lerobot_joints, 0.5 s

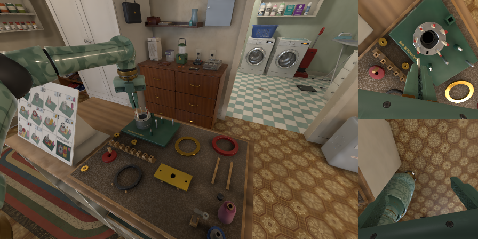R joints 145 76 -108 120 158 -132 93, 402 -363 232, -1 0 -100, 0 -100 0, 110. L joints 128 55 -113 77 140 -110 92, 572 411 171, -1 0 -100, 60 -80 -1, 4. Torso joints 223. Base. Camera 197 35 470, 73 33 -60, 41 -91 0
{"right_j1.pos": 144.8, "right_j2.pos": 75.8, "right_j3.pos": -108.4, "right_j4.pos": 119.5, "right_j5.pos": 158.0, "right_j6.pos": -131.8, "right_j7.pos": 92.9, "right_grip.pos": 100, "left_j1.pos": 127.6, "left_j2.pos": 54.7, "left_j3.pos": -113.4, "left_j4.pos": 77.2, "left_j5.pos": 139.5, "left_j6.pos": -109.9, "left_j7.pos": 92.1, "left_grip.pos": 3, "t1.pos": 222.5, "forward.pos": 0.0, "left.pos": 0.0, "turn_left.pos": 0.0}

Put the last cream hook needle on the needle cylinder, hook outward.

{"right_j1.pos": 144.9, "right_j2.pos": 75.8, "right_j3.pos": -108.4, "right_j4.pos": 119.5, "right_j5.pos": 158.2, "right_j6.pos": -131.8, "right_j7.pos": 92.9, "right_grip.pos": 100, "left_j1.pos": 123.8, "left_j2.pos": 50.9, "left_j3.pos": -113.8, "left_j4.pos": 73.4, "left_j5.pos": 137.3, "left_j6.pos": -104.6, "left_j7.pos": 95.5, "left_grip.pos": 0, "t1.pos": 222.0, "forward.pos": 0.1, "left.pos": -0.2, "turn_left.pos": 0.0}
